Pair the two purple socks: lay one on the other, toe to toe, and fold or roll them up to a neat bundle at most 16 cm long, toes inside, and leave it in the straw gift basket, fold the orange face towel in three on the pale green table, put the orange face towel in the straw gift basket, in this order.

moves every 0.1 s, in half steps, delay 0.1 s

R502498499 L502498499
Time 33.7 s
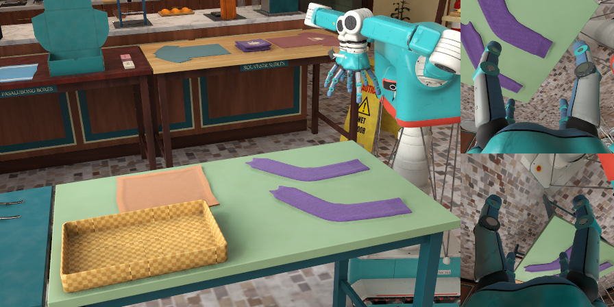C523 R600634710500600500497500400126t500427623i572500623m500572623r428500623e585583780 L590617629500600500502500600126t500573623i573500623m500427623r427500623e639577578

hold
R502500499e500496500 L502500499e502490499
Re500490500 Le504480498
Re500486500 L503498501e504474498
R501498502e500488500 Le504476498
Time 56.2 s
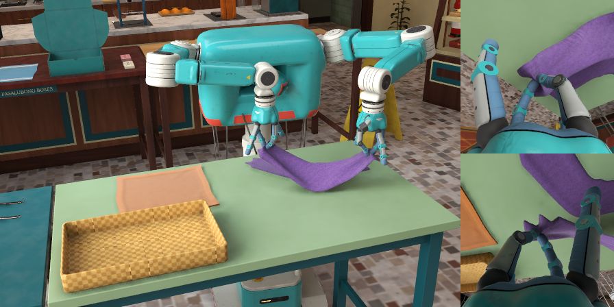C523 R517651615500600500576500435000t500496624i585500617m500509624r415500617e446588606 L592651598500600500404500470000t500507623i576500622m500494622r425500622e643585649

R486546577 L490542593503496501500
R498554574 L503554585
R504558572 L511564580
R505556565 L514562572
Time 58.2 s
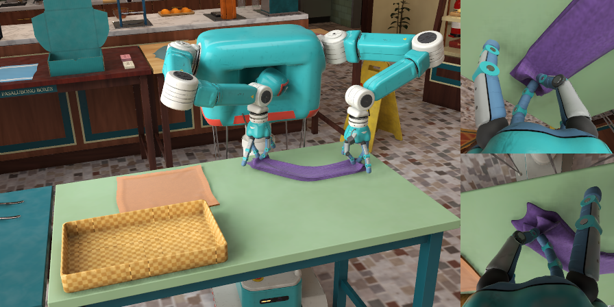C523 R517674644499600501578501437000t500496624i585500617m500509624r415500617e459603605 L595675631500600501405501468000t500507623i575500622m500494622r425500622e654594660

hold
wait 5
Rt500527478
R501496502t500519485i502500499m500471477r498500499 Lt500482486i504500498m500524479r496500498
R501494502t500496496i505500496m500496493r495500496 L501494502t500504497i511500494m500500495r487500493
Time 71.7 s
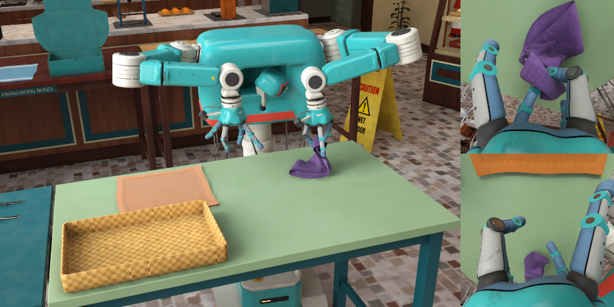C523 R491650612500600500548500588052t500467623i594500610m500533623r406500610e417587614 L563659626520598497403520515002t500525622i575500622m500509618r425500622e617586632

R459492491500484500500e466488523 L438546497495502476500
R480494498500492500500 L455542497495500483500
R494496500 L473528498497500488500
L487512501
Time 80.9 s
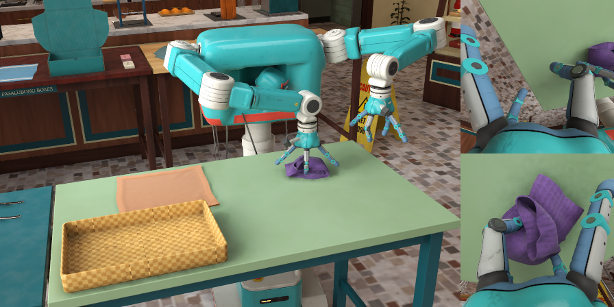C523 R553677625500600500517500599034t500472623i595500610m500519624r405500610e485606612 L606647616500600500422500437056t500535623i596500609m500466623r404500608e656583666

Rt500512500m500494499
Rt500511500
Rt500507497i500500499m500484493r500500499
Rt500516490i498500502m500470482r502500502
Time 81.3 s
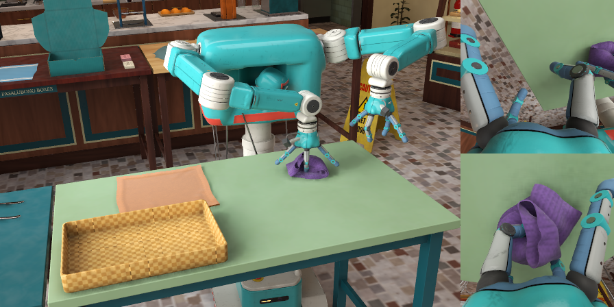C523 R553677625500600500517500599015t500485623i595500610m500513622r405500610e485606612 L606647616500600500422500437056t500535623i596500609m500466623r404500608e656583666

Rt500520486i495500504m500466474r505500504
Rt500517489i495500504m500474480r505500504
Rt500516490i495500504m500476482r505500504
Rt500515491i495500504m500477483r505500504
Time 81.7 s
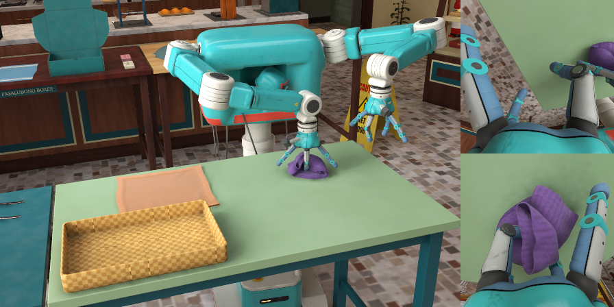C523 R553677625500600500517500599006t500486621i589500615m500506620r411500615e485606612 L606647616500600500422500437056t500535623i596500609m500466623r404500608e656583666

Rt500514492m500478484
hold
Rt500513492m500479485
Rt500513493m500480486
Rt500512493
R500496500m500481487 Lt500499500m500502500
R494480496t500511494 L493498505500496500500t500490500m500510500
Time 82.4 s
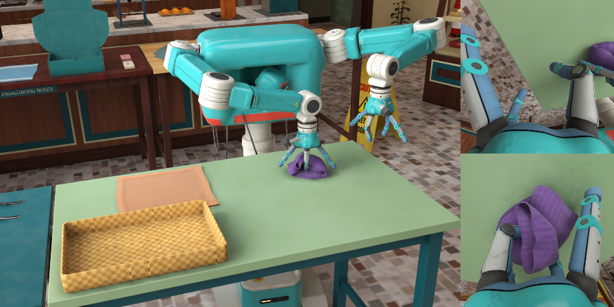C523 R553677625500600500517500599007t500486621i585500617m500506620r415500617e485606612 L606647616500600500422500437055t500534623i596500609m500466623r404500608e656583666

R487458488m500482488 L487498510500492500500t500488500m500512500
R478434477500502500500e470456484 L478498515500486500500t500488500m500511500
R467416468e460446482 L473498518500482500500t500495498m500508497r501500501
R456416455t500511494m500483489e449452482 L470498521500480500500t500499500m500501500r499500500
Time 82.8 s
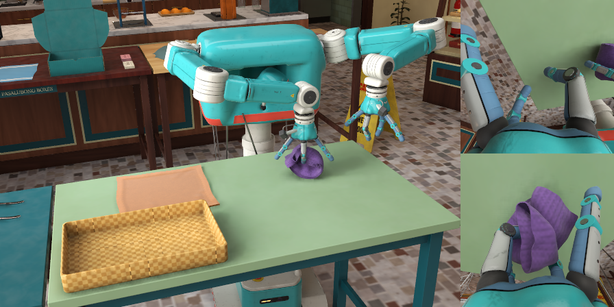C523 R549664620500600500518500598007t500486621i585500617m500506621r415500617e479598609 L602647619500600500429500430030t500521623i596500609m500478623r404500608e656583665

R445428445e437458483 L468498522500480500500t500495499m500507498r501500501
R437454435496494502500t500510495 L468500522500480500500t500487495i497500503m500518492r504500503
R433478430491488504500m500484490 L470500521500478500500t500501501i499500501m500499501r502500502
R427492428488488503500 L470500521500478500500t500504502i501500499m500495503r497500497
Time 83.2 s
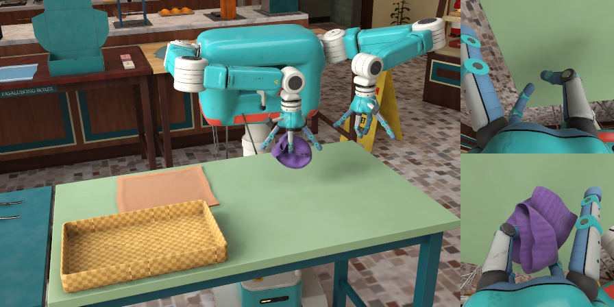C523 R535654606499600497513504599007t500485621i585500617m500506621r415500617e464591606 L595648623501600500442500419012t500514620i595500610m500489619r408500612e654583662

R427498428488488503500t500510495m500485491 L469498519500480500500
R427500426490490502500t500509495m500486491 L470498521500480500500r497500497
R426500425490490502500t500509496m500487492 L470498521501480502500r497500497e488494486
R426500425488490503500t500508496m500488493 L468498522501480502500
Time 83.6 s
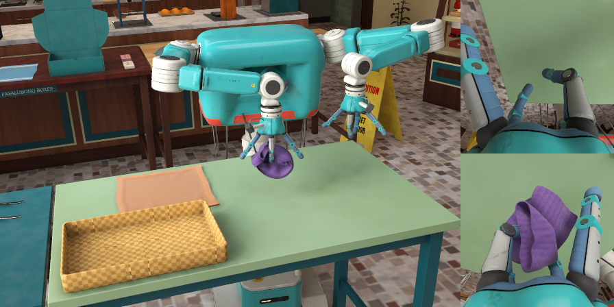C523 R518654589498599488505512599007t500485622i585500617m500506621r415500617e449590605 L588648628500600500455500411026t500520623i596500608m500480623r407500611e652582659

R426500425488490503500 L470498521500480500500
R426500425490490502500t500507497m500489494e443494508 L470500521500480500500
R427500426490490502500m500490494 L470500521500478500500
R427498426490490502500t500506497m500491495 L468498522500478500500
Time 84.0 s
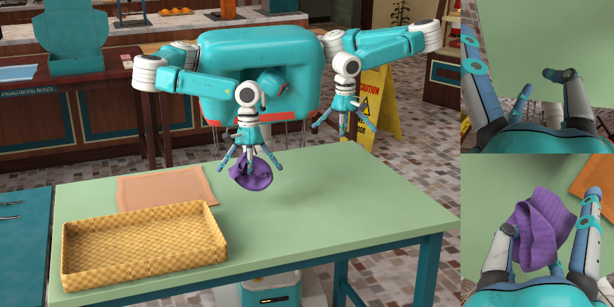C523 R501655572497598481497519598008t500485622i585500617m500505621r415500617e436590607 L581649632500600501470500405026t500520623i596500608m500480623r407500611e648583655

R426498425488490503500t500506497 L470496521500480500500
R426500425488490503500t500505498m500493496 L468500522500480500500
R426500425490490502500m500493497 L470500521500480500500
R426500425490490502500t500504498m500494497e471502510 L470500521500480500500e476490478
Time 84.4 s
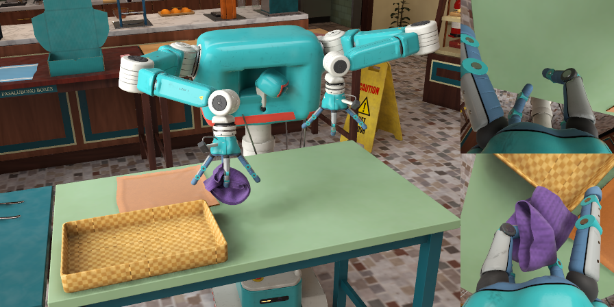C523 R484655555497596473489526596008t500484622i585500617m500506621r415500617e427591609 L575649637500600500485500401026t500520623i596500608m500480623r407500611e644582650

R426498425488490503500m500495497 L468498522500478500500e478494477
R426498425488490503500t500503499i501500499m500496498r499500499 L468498522500478500500e478500477
R427502426490488502500t500502499i502500498r498500498 L470500521500480500500e476502478
R426498425490488502500i503500498m500497499r497500498 L470500521500480500500e474496478
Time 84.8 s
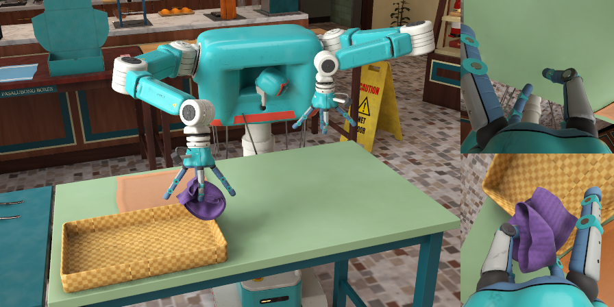C523 R468656538498594466481533592009t500484622i586500617m500506622r414500617e423593611 L568649641500600500502500400026t500520623i596500608m500480623r407500611e638581645

R426498425488490503500i501500499r499500499 L470500521500480500500e474496478
R440498438490492502500t500501500m500498499 L475498519500482500500e477504481
R458498457494494500500i501500499r499500499 L482498514500488500500e486504486
R476498478496496502500i501500499m500499499r499500499 L490498508500494500500e491498493
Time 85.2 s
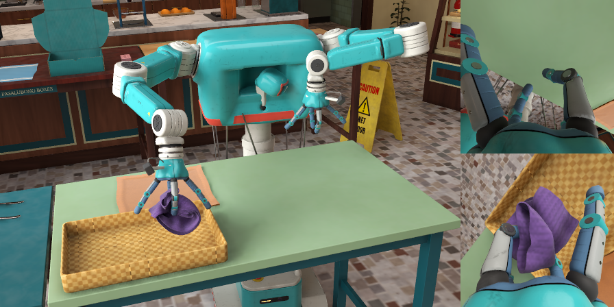C523 R454656524499592460474538589010t500484623i587500616m500507622r413500616e424596610 L562650644500600500515500401026t500520623i596500608m500480623r407500611e633581641

Rt500501500i503500498m500499500r497500498
Ri503500498m500499500r497500498 L499498503
R501496502i504500497m500499500r496500497
hold
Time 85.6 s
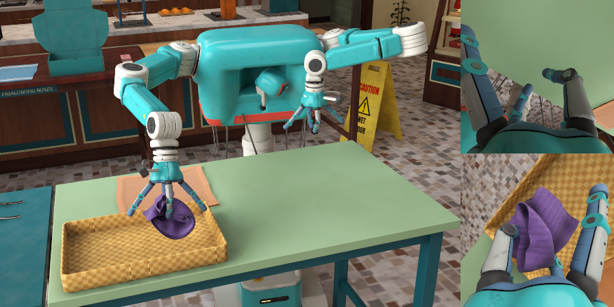C523 R453656523499591460474539588011t500484623i590500614m500508623r410500614e424597610 L562650645500600500515500401026t500520623i596500608m500480623r407500611e632581641

Ri503500498r497500498
hold
Ri502500499r498500498
Ri502500498r498500498
hold
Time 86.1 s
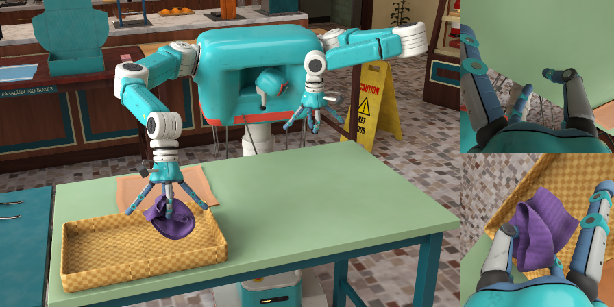C523 R453656523499591460474539588011t500484623i593500611m500508623r408500612e424597610 L562650645500600500515500401026t500520623i596500608m500480623r407500611e632581641

hold
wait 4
R498510496499500498500
R497526488
R498540484
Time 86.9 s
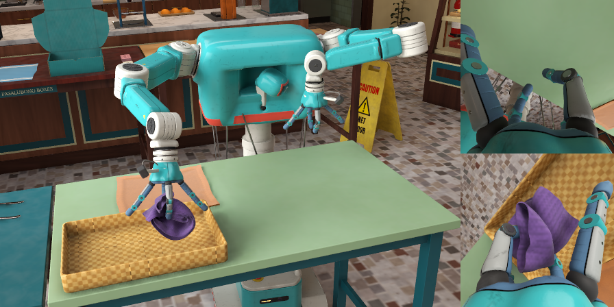C523 R453658522500591460474539588011t500484623i592500612m500508623r408500612e426599610 L562650645500600500515500401026t500520623i596500608m500480623r407500611e632581641

R499546483
R499546483498502501500
R499544483
R499532487
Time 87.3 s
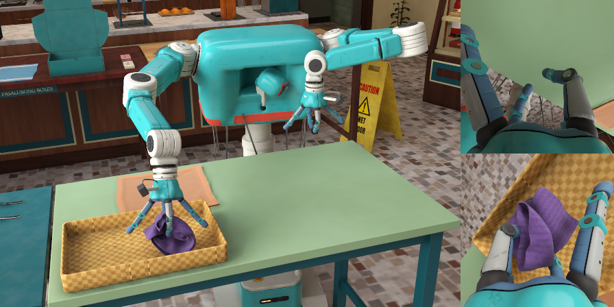C523 R452669518499591459475539588011t500484623i592500612m500508623r408500612e433607608 L562650645500600500515500401026t500520623i596500608m500480623r407500611e632581641

R500520494
R499508498
hold
hold
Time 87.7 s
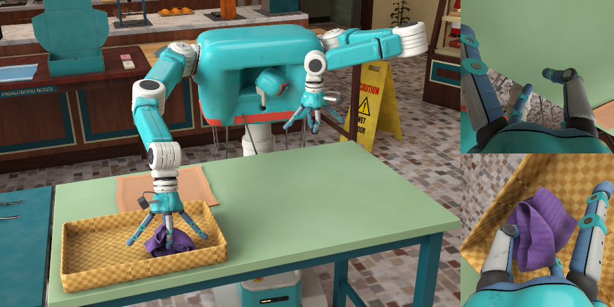C523 R452673517499591459475539588011t500484623i592500612m500508623r408500612e436609607 L562650645500600500515500401026t500520623i596500608m500480623r407500611e632581641

hold
R501496502
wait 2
R501492502t500499500i503500497m500501500
R500490500t500489502m500513503
R500488500t500472502i502500498m500534503r497500497
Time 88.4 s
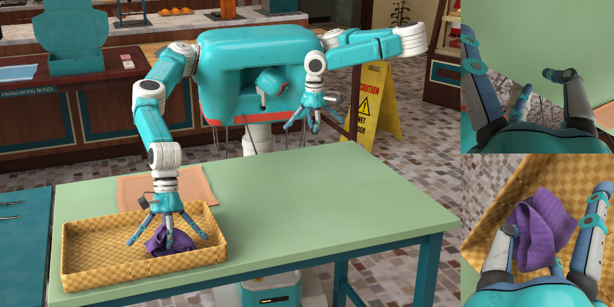C523 R452673517499591459475539588013t500482623i593500612m500509623r407500612e436609607 L562650645500600500515500401026t500520623i596500608m500480623r407500611e632581641

R501488502t500467500i502500498m500542500
R499488503t500473498i502500498m500536497r498500498
R499488503i502500498
R498488501r496500496
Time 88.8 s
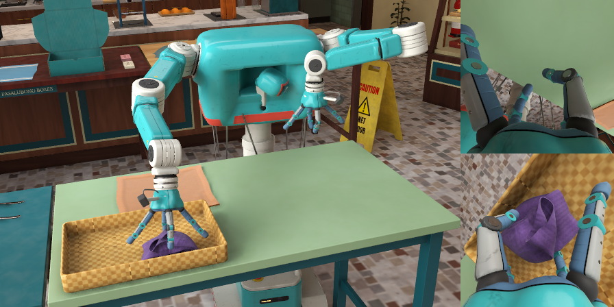C523 R452671517499591459475539588088t500448624i591500613m500549625r408500612e435608607 L562650645500600500515500401026t500520623i596500608m500480623r407500611e632581641

R499486503
R499472513i504500497
R500452526
R502434542e440446516
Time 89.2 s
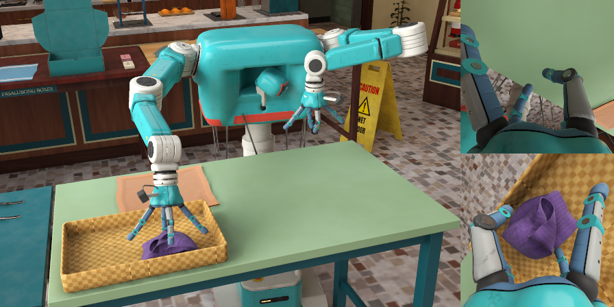C523 R452667518499591459475540588098t500445623i591500613m500556623r408500612e430603609 L562650645500600500515500401026t500520623i596500608m500480623r407500611e632581641

R506424558502500499500i503500497
R515436574506500498500i503500497
R525458587508500499500i503500497
R534478592511502500500
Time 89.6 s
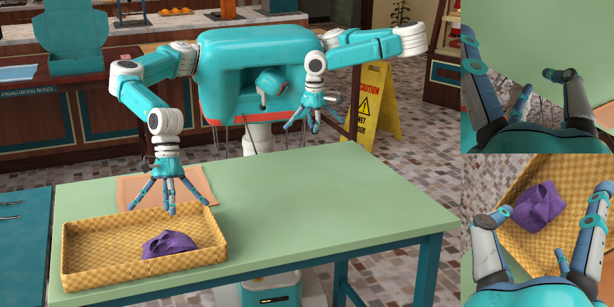C523 R455653532500592461475538589098t500445623i593500611m500556623r408500612e416592614 L562650645500600500515500401026t500520623i596500608m500480623r407500611e632581641

R539490594513502499500
R541494595513502499500e480480515
R539494594513502499500e486476512
R539496594511502500500
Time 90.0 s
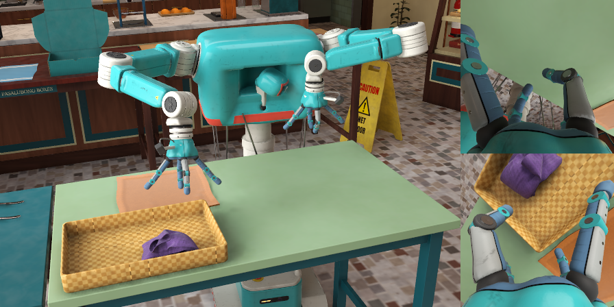C523 R464651552499595468477531592098t500445623i593500611m500556623r408500612e411587618 L562650645500600500515500401026t500520623i596500608m500480623r407500611e632581641

R540496596511502500500
R540494596513502499500
R539496594513502499500
R539496594513502499500
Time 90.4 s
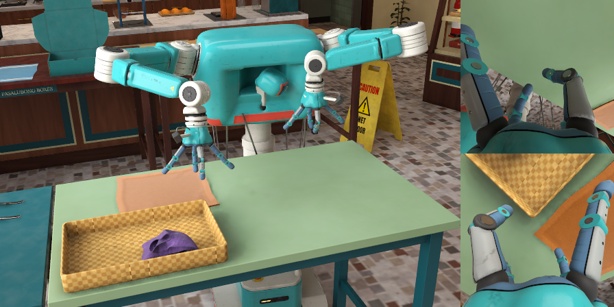C523 R472651573499597476479523595098t500445623i593500611m500556623r408500612e410585619 L562650645500600500515500401026t500520623i596500608m500480623r407500611e632581641

R539496594511502500500
R539494594511502500500
R539494594513502499500e520490490
R539496594513502499500
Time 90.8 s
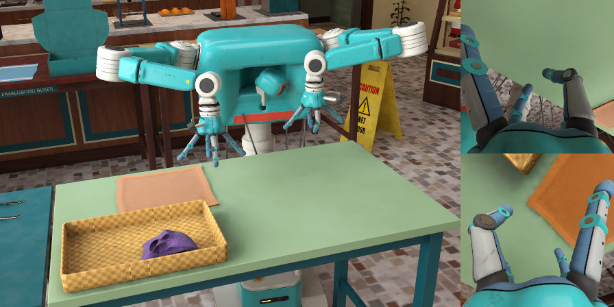C523 R482650594499599484481516597098t500445623i593500611m500556623r408500612e413584617 L562650645500600500515500401026t500520623i596500608m500480623r407500611e632581641

R537496595511502500500
R537496595511502500500
R539496594511502500500
R539496594511502500500
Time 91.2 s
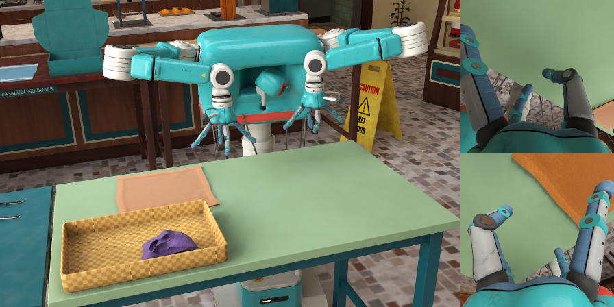C523 R490650615500600492482508598098t500445623i593500611m500556623r408500612e421584613 L562650645500600500515500401026t500520623i596500608m500480623r407500611e632581641

R537494591511502500500
R530496572510502498500
R518498549506502500500e535498490
R509498527e519492494
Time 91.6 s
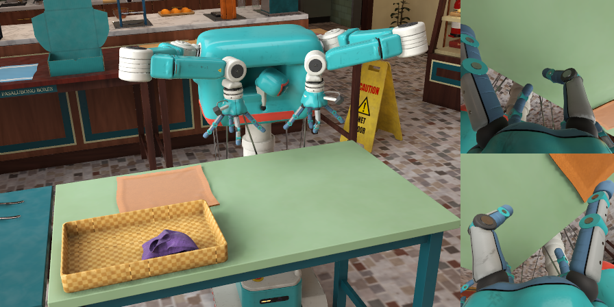C523 R498650633500600499484501599098t500445623i593500611m500556623r408500612e432584609 L562650645500600500515500401026t500520623i596500608m500480623r407500611e632581641

R504496509502500499500e506496500
hold
hold
hold
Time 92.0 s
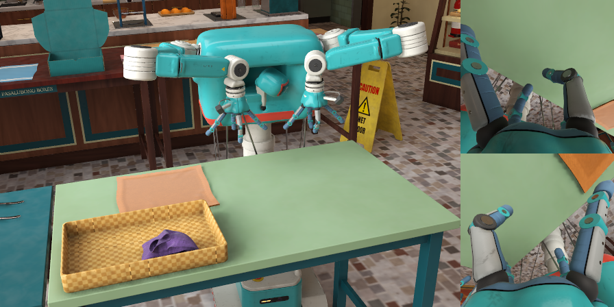C523 R499649635500600500484500599098t500445623i593500611m500556623r408500612e433583609 L562650645500600500515500401026t500520623i596500608m500480623r407500611e632581641

hold
B498500498
B493500494
B485500486
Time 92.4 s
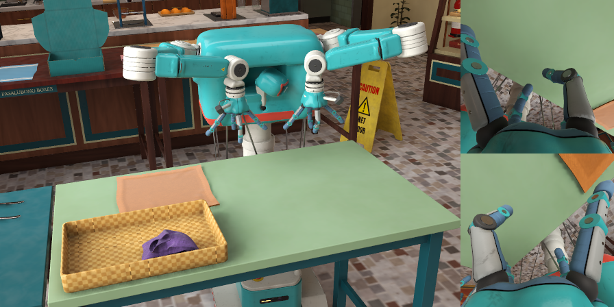C523 R498650636500600501484499599098t500445623i593500611m500556623r408500612e432583611 L562650646500600500515500401026t500520623i596500608m500480623r407500611e632581642

B476500478
B468500470
L499496503 B461500462
R499498503 B455499455
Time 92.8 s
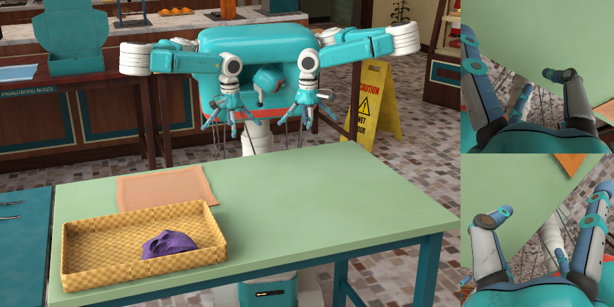C523 R493649651500600500491500600098t500445623i593500611m500556623r408500612e425583630 L556650657500600500508500400026t500520623i596500608m500480623r407500611e626581648

B448499448
B443499438
R498496505 B439499431
L498498501 B436499424
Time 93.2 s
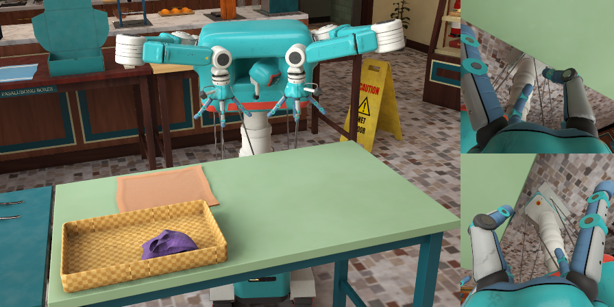C523 R485649680500600500503500600098t500445623i593500611m500556623r408500612e415583667 L549650678500600500497500400026t500520623i596500608m500480623r407500611e618581661

B433500418
B431500415
B431499414
R500498500 B433499415
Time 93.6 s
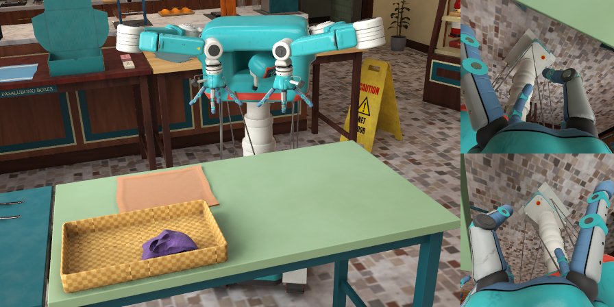C523 R480649716500600500519500598098t500445623i593500611m500556623r408500612e409583715 L542650704500600500480500402026t500520623i596500608m500480623r407500611e607581675

B434499413
B436499415
B440498418
B444498421
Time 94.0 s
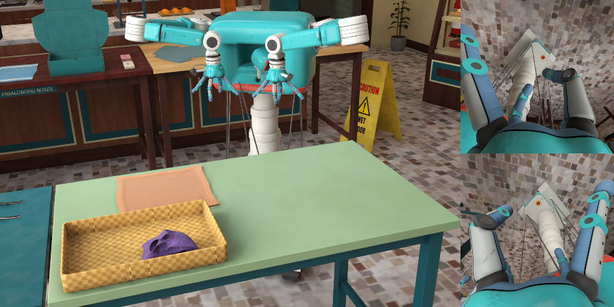C523 R479649751500600500536500593098t500445623i593500611m500556623r408500612e409583762 L539650728500600500464500407026t500520623i596500608m500480623r407500611e598581689

B449497426
B454497430
B462496437
B468495443
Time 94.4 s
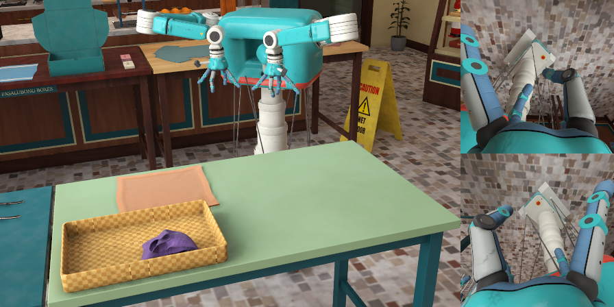C523 R483649776500600500546500589098t500445623i593500611m500556623r408500612e414583795 L539650746500600500453500412026t500520623i596500608m500480623r407500611e593581700

B476495449
R502498499 L502498499 B484494456
B492493468
B502493476
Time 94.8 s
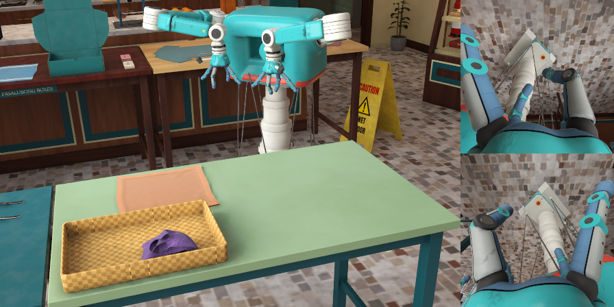C523 R483649787500600500554500584098t500445623i593500611m500556623r408500612e417583811 L537650752500600500446500416026t500520623i596500608m500480623r407500611e587581702

B513492477
B524491479
B535491480
B544491473
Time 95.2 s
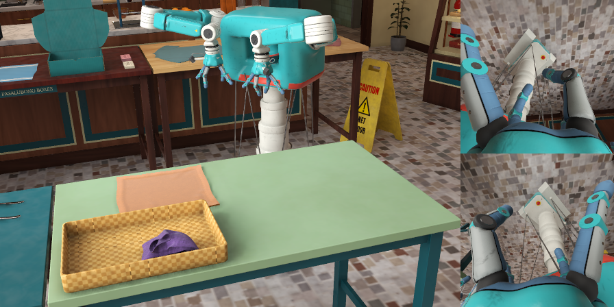C523 R473649786500600500564500577098t500445623i593500611m500556623r408500612e410583819 L522650745500600500436500423027t500520623i596500608m500480623r407500611e565581690

B552490463
B558489456
B562489452
B564488450
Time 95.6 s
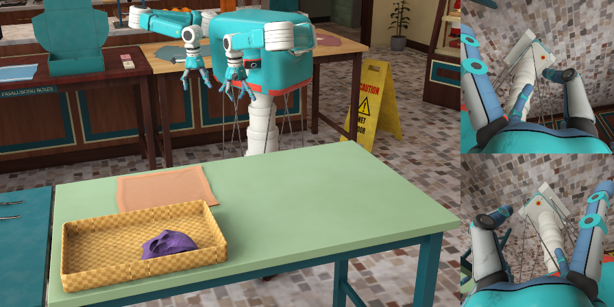C523 R451649780500600500577500564098t500445623i593500611m500556623r408500612e395583824 L492650730500600500423500437027t500520623i596500608m500480623r407500611e524581668

B564486452
B561485455
B556484461
B550482469
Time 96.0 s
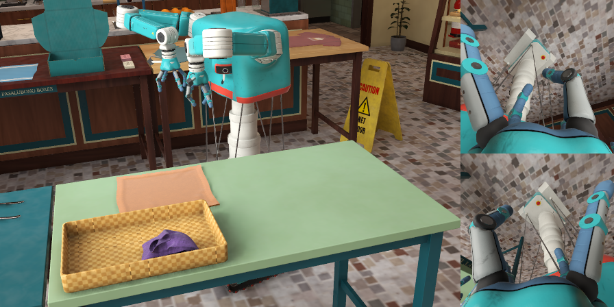C523 R427650778500600500588500547098t500445623i593500611m500556623r408500612e381583832 L457650721500600500411500454027t500520623i596500608m500480623r407500611e476581653

B541481478
B531480487
B521479499
L507496501 B509477512
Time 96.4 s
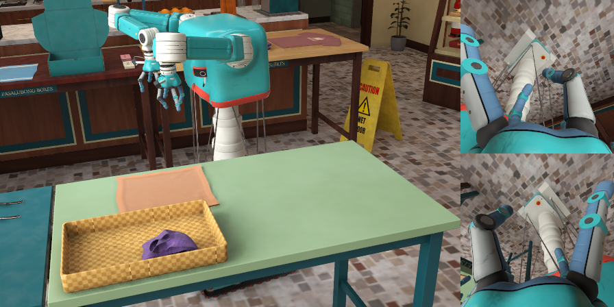C523 R412650778501600500593499537098t500445623i593500611m500556623r408500612e374583837 L436650718500600500407500464027t500520623i596500608m500480623r407500611e447581649

R504496500 B503477524
B507478528
B516479538
B524480558
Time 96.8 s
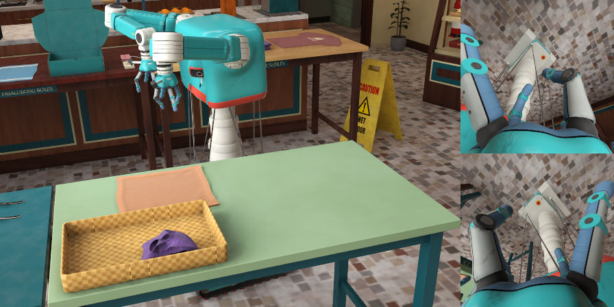C523 R408649774500600500592500540098t500445623i593500611m500556623r408500612e366583831 L433649715500600500408500461027t500520623i596500608m500480623r407500611e446581646

R498500494 L500500496502498499500 B532482575
B539485587
B544489595
R499498498 B549492602
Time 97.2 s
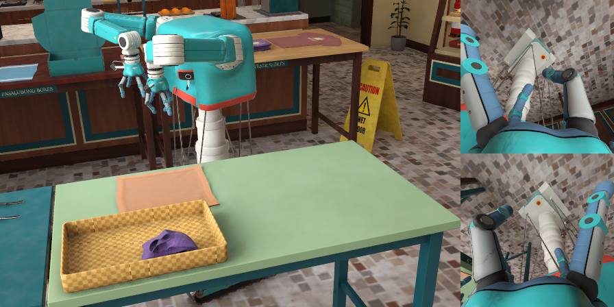C523 R392650755500600500584500554098t500445623i593500611m500556623r408500612e342583805 L427650701500600501416500446027t500520623i596500608m500480623r407500611e451581634

B551496605
B552499604
L502498499 B551503597
B548506584
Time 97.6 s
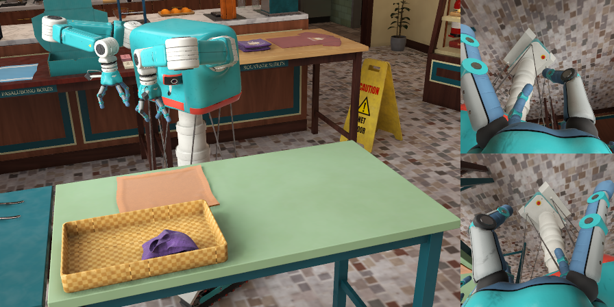C523 R378649723500600500567500574098t500445623i593500611m500556623r408500612e316583759 L425650680500600501433500426027t500520623i596500608m500480623r407500611e466581622

B544509568
B539511547
B533513524
L498498501 B523514506
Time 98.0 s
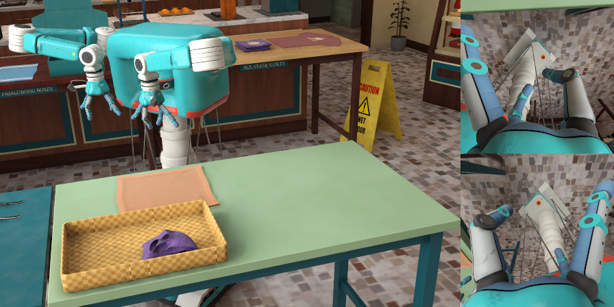C523 R373650696500600500550499586098t500445623i593500611m500556623r408500612e305583719 L428650664500600501450501413027t500520623i596500608m500480623r407500611e481581617

R500496506 L500496504 B514515494
hold
hold
hold
